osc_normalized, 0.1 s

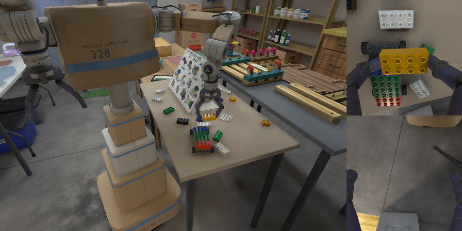R 319 -260 307, 0 0 -100, 0 100 0, 126, tips 0 -74 146, 0 74 147. L 344 316 100, 1 1 -100, 48 88 1, 57, tips 0 37 145, 0 -36 146. Base. Camera 933 -205 604, -73 41 -54, 50 86 -3

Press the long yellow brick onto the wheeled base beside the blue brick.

[0.000, 0.000, 0.000, 0.000, 0.000, 0.000, -1.00, 0.000, 0.000, 0.000, 0.000, 0.000, 0.000, -0.028, -0.075, -0.026, 0.000, 0.000, 0.000, 0.33, 0.000, 0.000, 0.000, 0.000, 0.000, 0.000, 0.000, 0.000, 0.000]
